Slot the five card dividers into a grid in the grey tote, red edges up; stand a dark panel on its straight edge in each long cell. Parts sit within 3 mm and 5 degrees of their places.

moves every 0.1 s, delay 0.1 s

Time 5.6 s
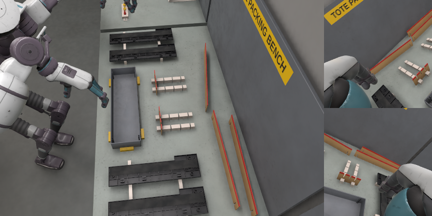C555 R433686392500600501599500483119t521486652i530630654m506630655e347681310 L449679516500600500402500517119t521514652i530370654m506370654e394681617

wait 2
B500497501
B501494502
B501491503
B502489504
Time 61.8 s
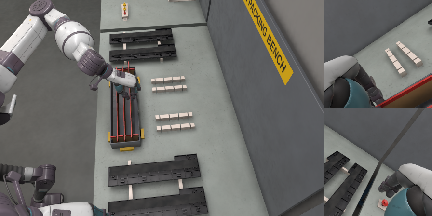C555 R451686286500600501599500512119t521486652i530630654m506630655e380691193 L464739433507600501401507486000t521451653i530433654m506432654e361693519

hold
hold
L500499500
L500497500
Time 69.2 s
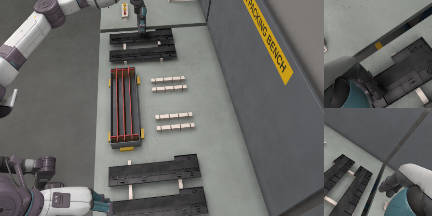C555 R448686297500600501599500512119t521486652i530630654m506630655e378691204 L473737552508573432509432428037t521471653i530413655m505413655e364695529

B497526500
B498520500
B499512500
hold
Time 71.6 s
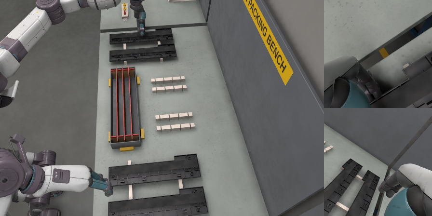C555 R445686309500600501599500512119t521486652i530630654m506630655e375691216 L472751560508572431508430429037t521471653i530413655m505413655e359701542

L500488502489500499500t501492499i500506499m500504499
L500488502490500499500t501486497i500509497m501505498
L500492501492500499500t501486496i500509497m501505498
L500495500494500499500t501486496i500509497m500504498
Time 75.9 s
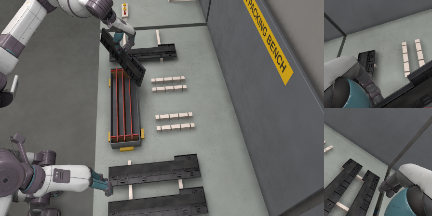C555 R445686309500600501599500512119t521486652i530630654m506630655e375690216 L454710476481597487419476446007t523454651i529426654m506426654e358682540

L487497445503515491500e512493493
L487497445503515490500e515495492
L487498446503516490500e519503493
L487498446502516490500e520501491
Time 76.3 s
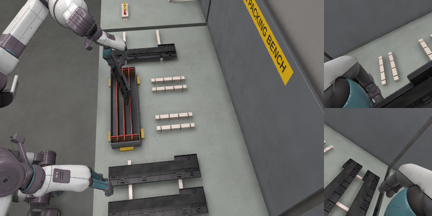C555 R445686309500600501599500512119t521486652i530630654m506630655e375690216 L449709452493600497407492465007t523454651i529426654m506426654e363679537

L488500449501514491500
L491505461500511493500
L494509475499507496500
L497507489499504498500
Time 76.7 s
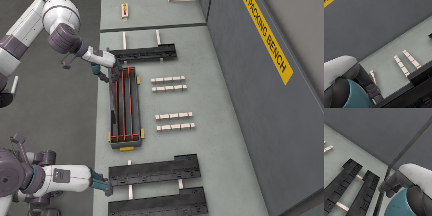C555 R445686309500600501599500512119t521486652i530630654m506630655e375690216 L445709432506600501401506485007t523454651i529426654m506426654e372679533

hold
hold
hold
L500509500499500499500
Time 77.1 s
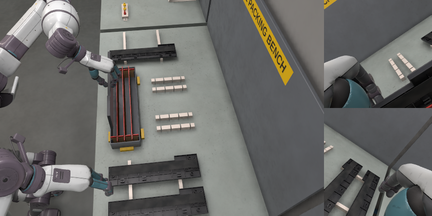C555 R445686310500600501599500512119t521486652i530630654m506630655e375690216 L444711429508600501401508489007t523454651i529426654m506426654e373680533

L499518501498501498500
L499526502499501498500e494512506
L500529501e497511505
L500531500e500513503
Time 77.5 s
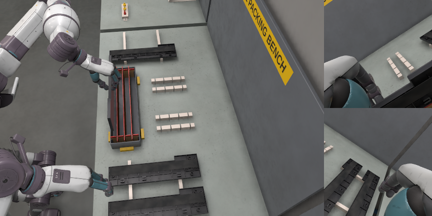C555 R445686309500600501599500512119t521486652i530630654m506630655e375690216 L444718429510599499401510489007t523454651i529426654m506426654e371684534

L500530500e500512502
L499528500
L499524500
L499522500
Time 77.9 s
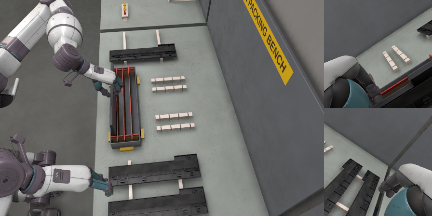C555 R446686309500600501599500512119t521486652i530630654m506630655e375690216 L445731429510599499401510489007t523454651i529426654m506426654e371689536

L500518500
L500515500
L500511500
L500506500
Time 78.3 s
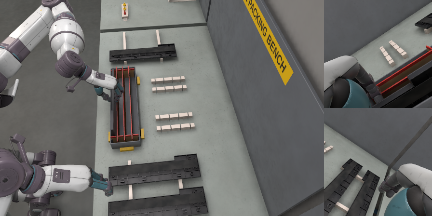C555 R445686309500600501599500512119t521486652i530630654m506630655e375690216 L444738429510599499401510489007t523454651i529426654m506426654e372693536

hold
hold
hold
L500500500500500500500
hold
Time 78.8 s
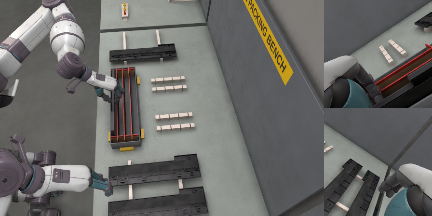C555 R445686309500600501599500512119t521486652i530630654m506630655e375690216 L444740429511599499401511489007t523454651i529426654m506426654e372694536

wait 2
Lt500485494i500511496m500504498
Lt500494498i500505499m500502500
Lt500501500i500499500m500499500
hold
Li500499500
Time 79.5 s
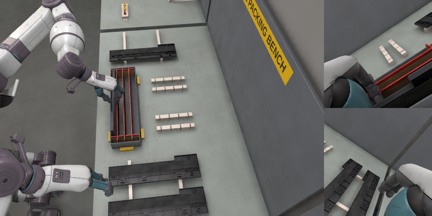C555 R445686309500600501599500512119t521486652i530630654m506630655e375690216 L444740429511599499401511489009t522455652i529426654m506425654e372694536

Lt500500499i500499500m500499500
hold
L500501500
L501501500
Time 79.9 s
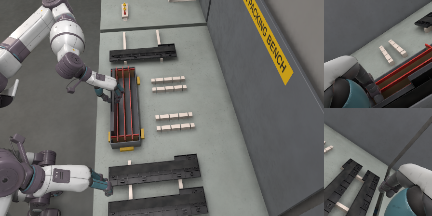C555 R445686309500600501599500512119t521486652i530630654m506630655e375690216 L444740429511599499401511489012t522457651i529424654m506424654e372694536

L501499500t500500501
L501496500i500499500
L501489500
L501483500
L501478500t500501500
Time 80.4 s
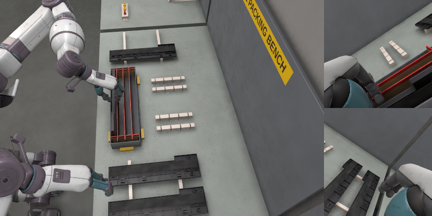C555 R446686309500600501599500512119t521486652i530630654m506630655e375690216 L445737429511599499401511489013t522457652i529424654m506424654e372693536

L500477500t500503500m500499500
L500484500t499504501i500499501
Lm500499500
Lt499503501
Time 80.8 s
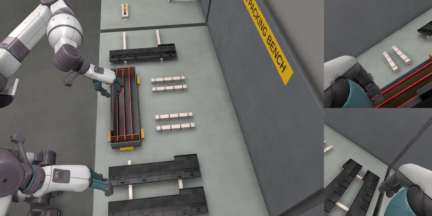C555 R445686309500600501599500512119t521486652i530630654m506630655e375690216 L445730429511599499401511489015t522459652i529423654m506423654e372690536

Li501500500
Li501499500m500499500
L502500506500497502500t500505500i500496500m500495500e498495500
L505500514500493504500t500508500i500492500m500492500
L509500524499489506500t500509500i500492500m500491500
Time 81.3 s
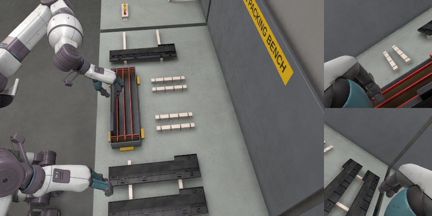C555 R445686309500600501599500512119t521486652i530630654m506630655e375691216 L445730430511599499401510489019t521462653i530422655m506422654e371690536

L512502532498486508500i500494500
L513502536498484508500
L513501537498484508500e494500502
L513501537498483508500e494500503
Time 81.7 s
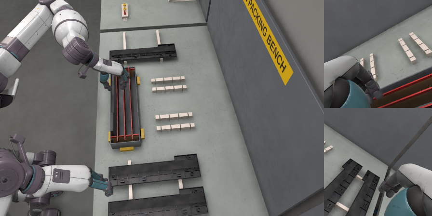C555 R445686309500600501599500512119t521486652i530630654m506630655e375691216 L449730443499600497405499469038t521471653i530413655m506413654e369690537

L513501537497483508500e494501503
L513502537497484508500e494500503
L513502538496484508500
L512502538496483507500
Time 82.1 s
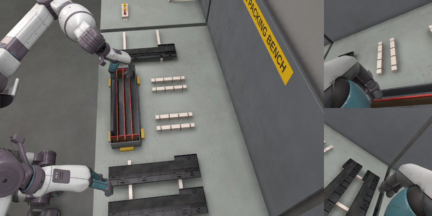C555 R445686309500600501599500512119t521486652i530630654m506630655e375690216 L454731458488599490416485447038t521471653i530413655m506412654e366691539

L511503538496483507500
L512502537495484506500
L512502537494484506500
L511502538494484506500e495501502
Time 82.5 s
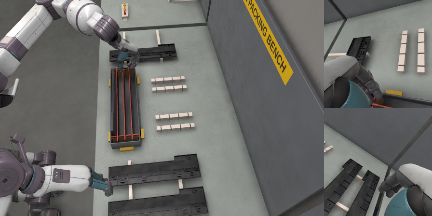C555 R445686309500600501599500512119t521486652i530630654m506630655e375690216 L459732474482596479434472430038t521471653i530413655m506412654e363693540

L511502539494483505500e495499502
L511502538494483504500
L511503538493484504500
L511504538493484504500
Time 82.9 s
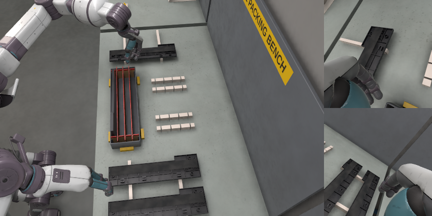C555 R445686309500600501599500512119t521486652i530630654m506630655e375690216 L463732490481591464456459420038t521471653i530413655m506412654e361694541

L510502538492484504500
L510502538492483503500
L510502538492483502500e498501502
L509503538492484501500e497501502
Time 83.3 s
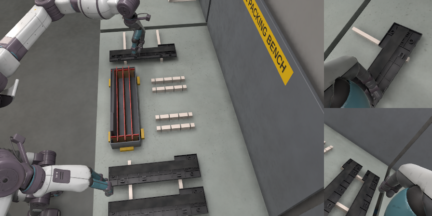C555 R446686309500600501599500512119t521486652i530630654m506630655e375690216 L468733506487585449478447418038t521471653i530413655m506412654e360696542

L509503538492484501500e498502501
L509506538492483501500e499504501
L509509536493484500500e499505501
L506515528495488500500e499507501
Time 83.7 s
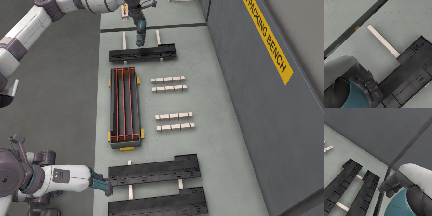C555 R445686309500600501599500512119t521486652i530630654m506630655e375690216 L473734521499577436499436423038t521471653i530413655m506412654e360697542

L504518517497492499500e498507502
L502513507498496499500e496503502
L500507502e498503501
hold
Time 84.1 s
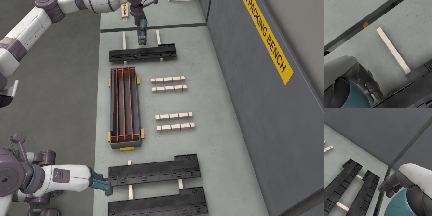C555 R445686310500600501599500512119t521486652i530630654m506630655e375691216 L475741530508573432509431428038t521471653i530413655m506412654e359700542

L500499499501500500500
hold
L501507498
L502517497
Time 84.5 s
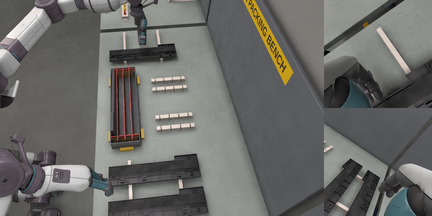C555 R445686309500600501599500512119t521486652i530630654m506630655e375691216 L475740530508573432509432428038t521471653i530413655m506412654e359700543

L501525497499501499500
L500527498
L500519494500500500500
L501508489
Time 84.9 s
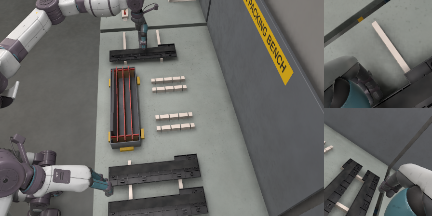C555 R446686309500600501599500512119t521486652i530630654m506630655e375691216 L475749528508572431508431428038t521471653i530413655m506412654e358703543

L501498491497500500500
L500493498493500499500t500498500i500502500
L500489503491499499500i500501500e496497501
Re498498499 L499487503490500499500t501493499i500505499m500502500
